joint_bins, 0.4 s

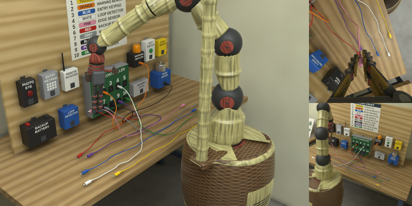R joints -42 4 28 92 3 51 -35, 440 381 1002, 2 8 -100, -97 26 0, 12. Torso joints 163. Base. Camera -887 1087 1733, 71 -55 -43, -61 -79 0

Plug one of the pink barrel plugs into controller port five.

155 106 122 141 127 142 147 1 128 128 128 128
